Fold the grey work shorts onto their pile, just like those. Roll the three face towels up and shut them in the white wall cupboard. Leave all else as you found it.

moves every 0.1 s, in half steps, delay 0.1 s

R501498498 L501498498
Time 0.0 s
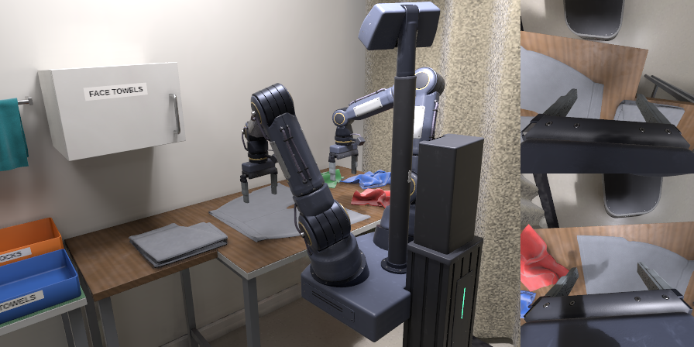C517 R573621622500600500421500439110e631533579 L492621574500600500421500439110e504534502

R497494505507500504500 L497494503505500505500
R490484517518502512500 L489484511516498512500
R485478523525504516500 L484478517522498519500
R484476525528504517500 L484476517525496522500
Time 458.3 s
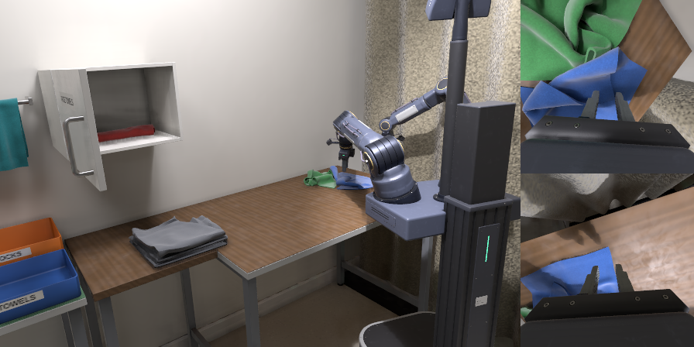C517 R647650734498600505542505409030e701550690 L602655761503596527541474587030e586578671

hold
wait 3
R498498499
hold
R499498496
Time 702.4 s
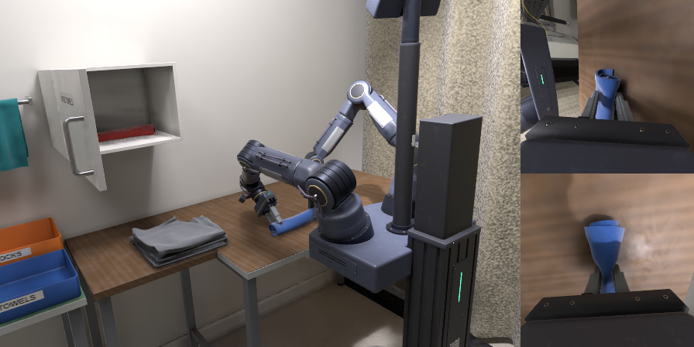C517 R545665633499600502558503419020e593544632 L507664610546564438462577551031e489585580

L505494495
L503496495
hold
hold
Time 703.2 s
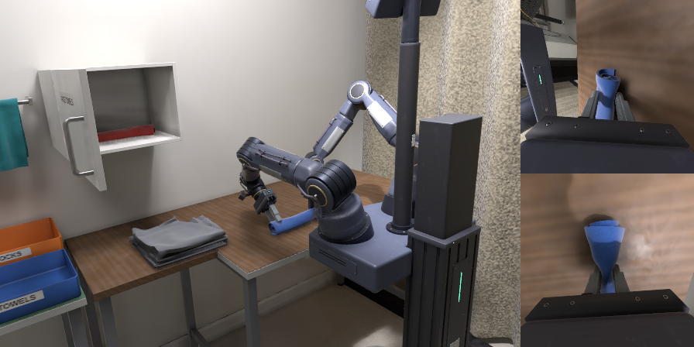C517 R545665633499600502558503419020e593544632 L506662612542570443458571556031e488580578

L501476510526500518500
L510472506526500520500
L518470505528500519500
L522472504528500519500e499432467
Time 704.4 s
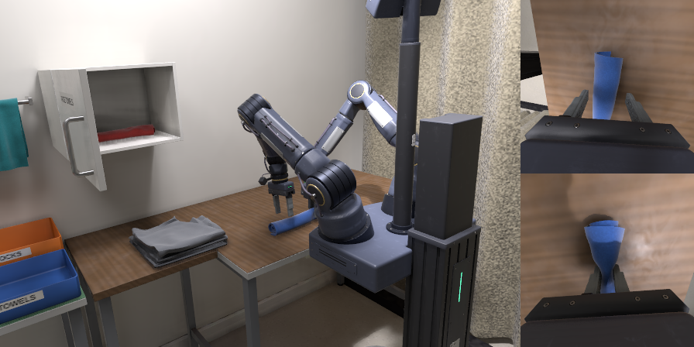C517 R545665633499600502558503419020e593544632 L514655614505600493441508580069e494543564

L517500495523500515500
L509498495
hold
hold
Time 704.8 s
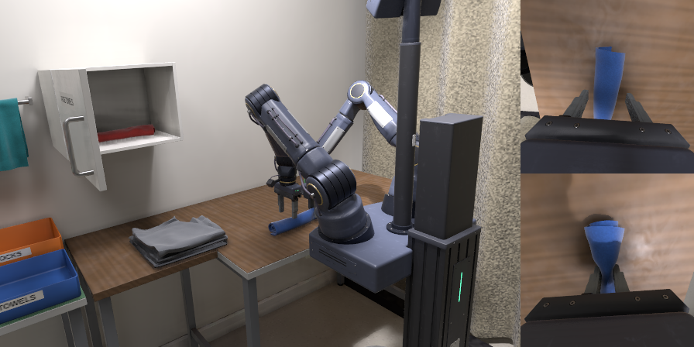C517 R545665633499600502558503419020e593544632 L517655614498600503440496580069e499538563

hold
L502514499501504502500
L502530499501508502500
L502538499
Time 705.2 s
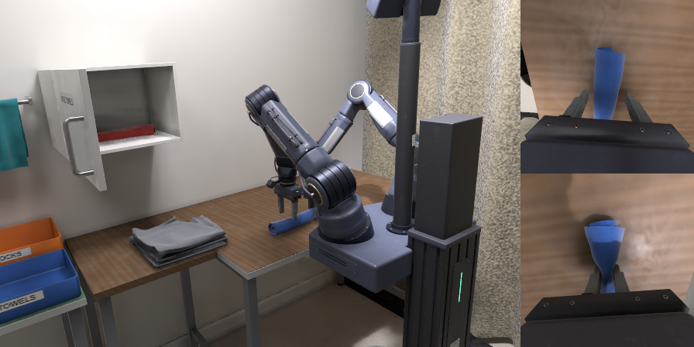C517 R545665633499600502558503419020e593544632 L517658614497600503443496582069e499540565

L499538498
L500536500500500500500
L501534498500500500497
L502520499500500500500
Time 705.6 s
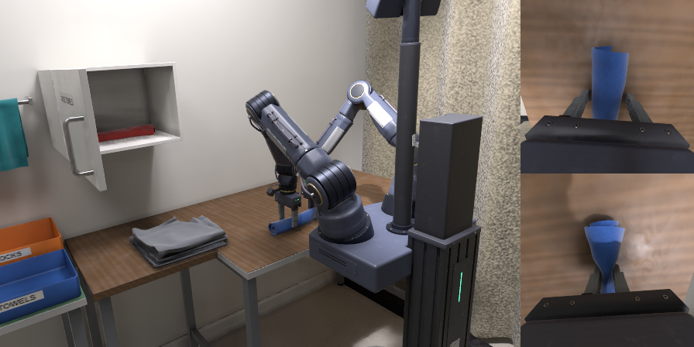C517 R545665633499600502558503419020e593544632 L516666614498600503443496582069e499545569

hold
L499496498
hold
L501496498
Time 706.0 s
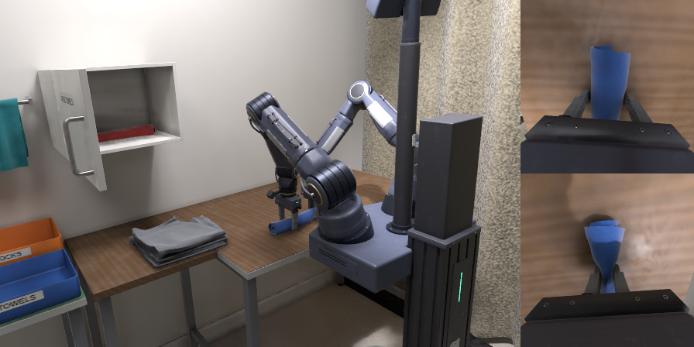C517 R545665633499600502558503419020e593544632 L516667614498600503443496582069e499545570

L502496499
L502496499500500500497
L500496500
L499496498500500500497
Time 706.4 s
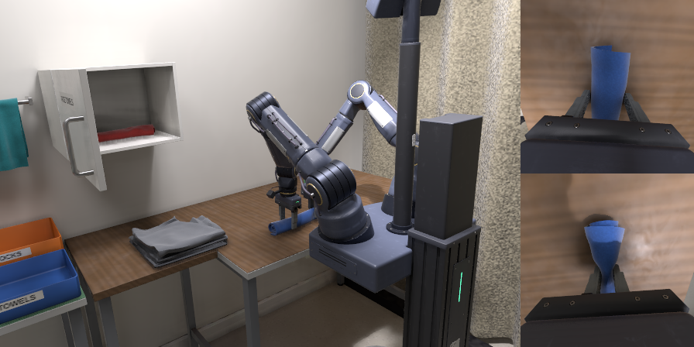C517 R545665633499600502558503419020e593544632 L517666614498600503443497582064e499545569

hold
L501498498500500500497
hold
L502498499500500500497
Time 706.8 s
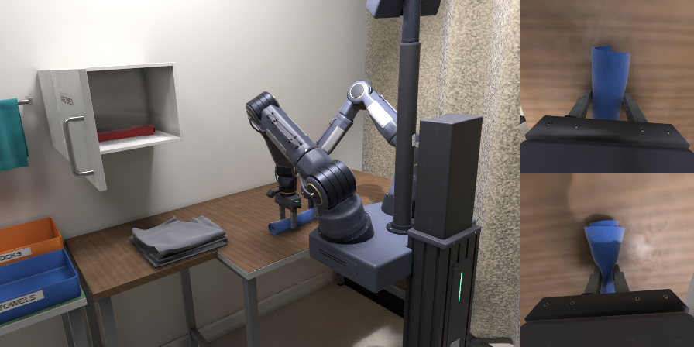C517 R545665633499600502558503419020e593544632 L516666614498600503443497582058e499545569

hold
L502498499500500500497
hold
L499498498500500500497
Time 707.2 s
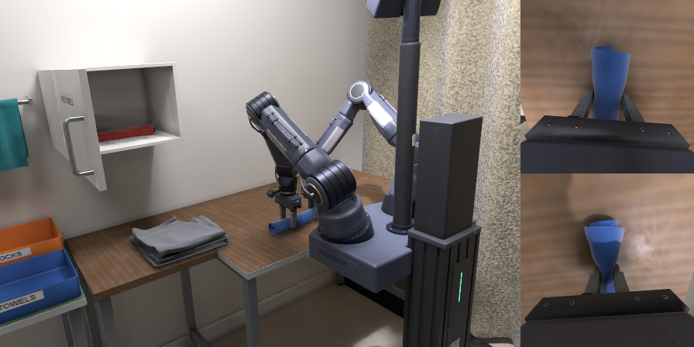C517 R545665633499600502558503419020e593544632 L517666614498600502443497582052e499545569

hold
L499500498500500500497
L502500499
L502500499500500500497
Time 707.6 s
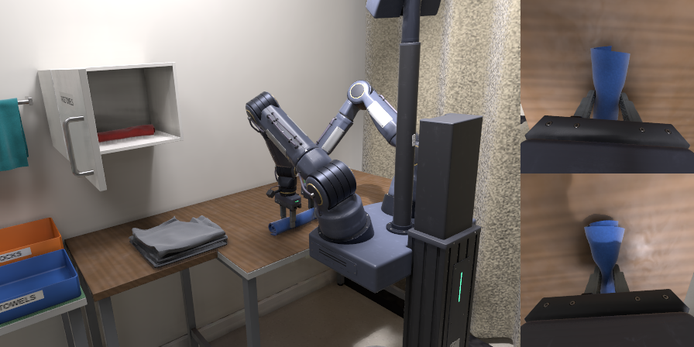C517 R545665633499600502558503419020e593544632 L516666614498600502443497582046e498545569

hold
L501498498501500502497
hold
L499498498502500499497
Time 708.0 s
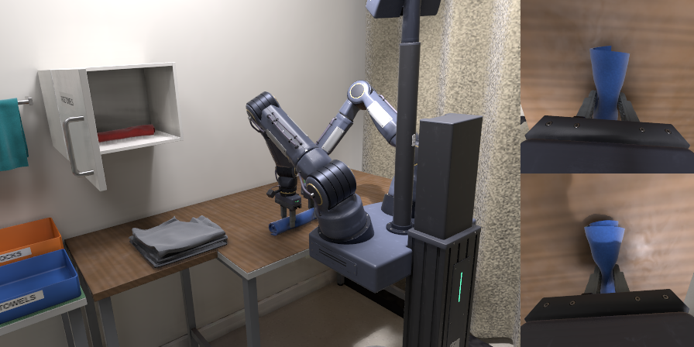C517 R545665633499600502558503419020e593544632 L517666614497600502443496582040e499544569

hold
L500500500500500500497
L502500499
L501500498500500500497
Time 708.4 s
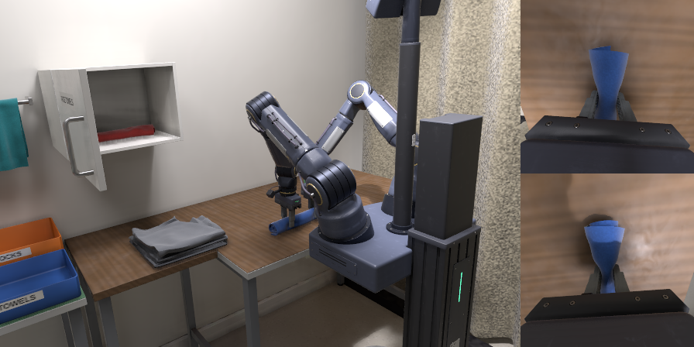C517 R545665633499600502558503419020e593544632 L516666614498600503443496582034e499545569

L501498498
L501498498500500500497
hold
L500500500500500500497
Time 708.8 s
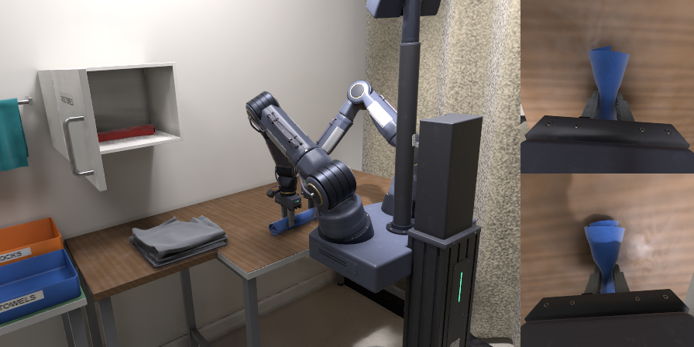C517 R545665633499600502558503419020e593544632 L517666614498600503443497582029e499544569

hold
L500500500500500500497
hold
L501500498500500500497
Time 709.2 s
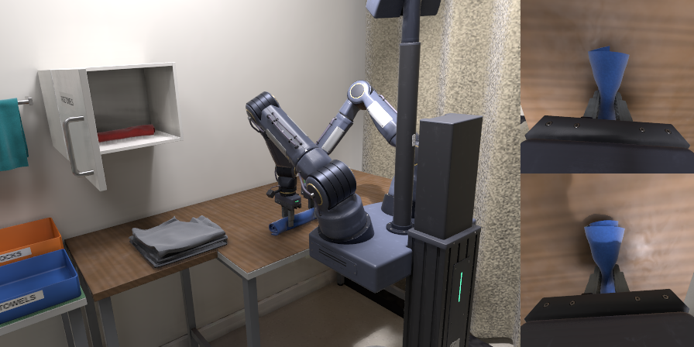C517 R545665633499600502558503419020e593544632 L516666614498600503443497582025e499545569

hold
hold
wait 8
R500474500502502501500 L500472500502500501500
R500446500503502503500 L500444500
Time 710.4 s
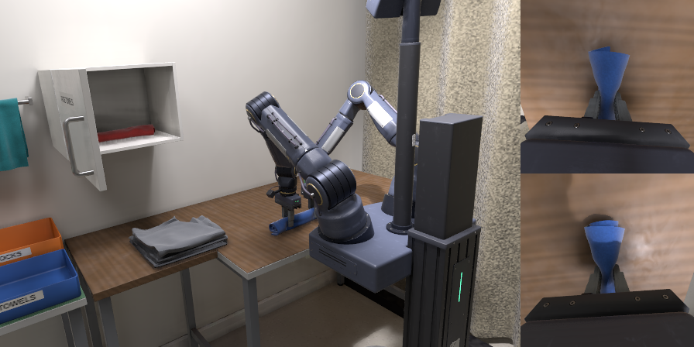C517 R545665633499600502558503419020e594543632 L516666614498600503443497582023e499543568

R499432498505502505497 L502430499503500503497
R500432500505502503500 L500430500503500503500
R499434502505502503500 L501434502505502503500
R497434503503502503500 L499434502
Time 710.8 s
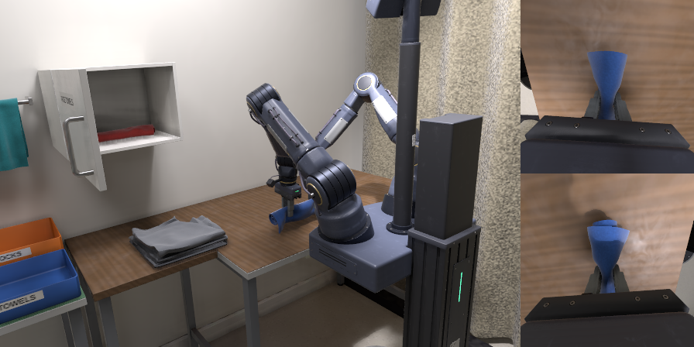C517 R544652634496600506557507418019e601535627 L516652614496600505444493582023e500535560

R495436504503502503500 L497436505505502503500
R494436508505504503500 L492434508505502503500
R492436508505504503500 L491436511505502503500
R489434511505502503500 L487436512505502503500
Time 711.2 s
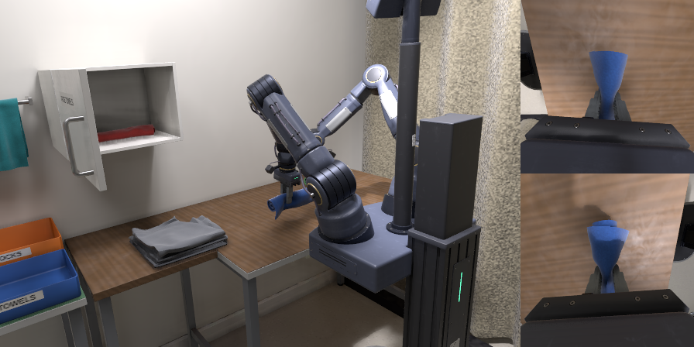C517 R543638635494599509555511417019e607529623 L515638616494599509445490583022e501529552

R487434514505502503500 L485436514505504503500
R485436514505504503500 L484434517505504503500
R486436516505504503500 L482436519505502505500
R484436517505502503500 L482436519505502505500
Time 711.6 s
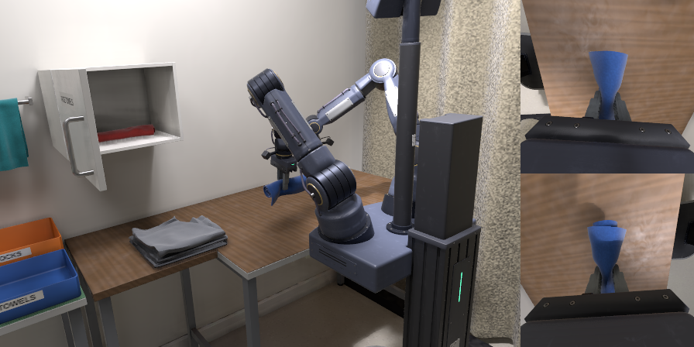C517 R540625638492599512553514416019e611525620 L512625619493599512447486584022e502525546

R484436517507502502500 L482436519505502503500
R483436515507502504500 L481436520505502503500
R483436513505504505500 L481436520505502503500
R485436514505504505500 L481436520505504505500
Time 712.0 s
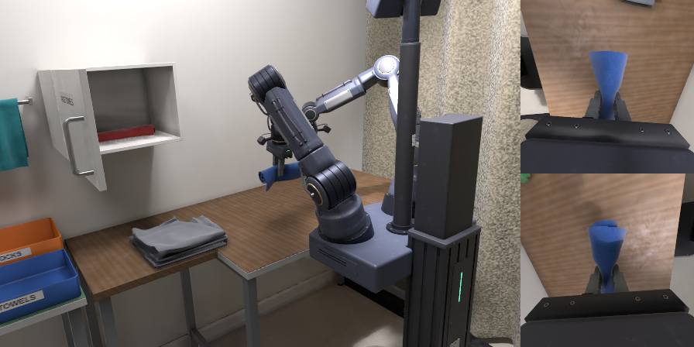C517 R537612642490598516551519416019e613522617 L508612624491598516449482584022e503523543

R485438514512504505500 L480438518512506507500
R483438513521506509500 L480438518520506511500
R480438512526508512500 L478438516526506512500
R478436510528508513500 L474434518528508513500
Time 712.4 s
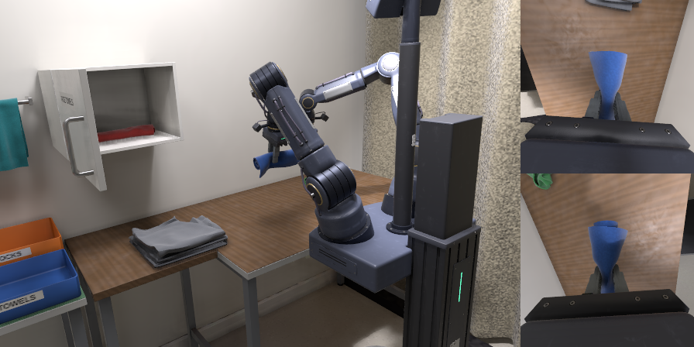C517 R533599645486595526546530417019e615519612 L503599628486595526453470583022e504520536

R475436509529508515500 L471436516528508513500
R473436507531508514500 L469436517529508515500
R472436503530508512500 L468438513531508514500
R470436504528508513500 L466438511531508514500
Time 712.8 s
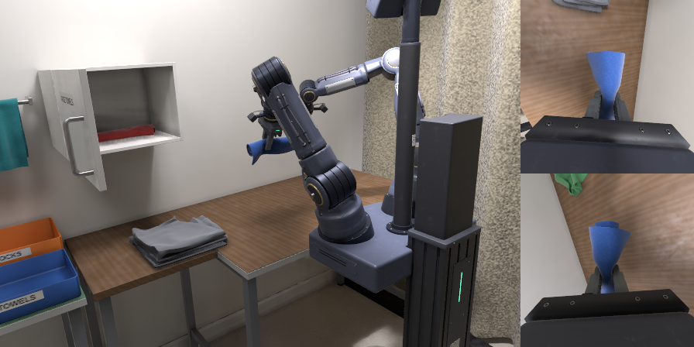C517 R527586646479586546538551423019e615516606 L497586632479586546462450578022e506517527

R469436502529508515500 L465436509528508513500
R469436500531508514500 L464434512528508513500
R468438498530508512500 L463436510528508513497
R470442498526508512500 L465442507528506513500
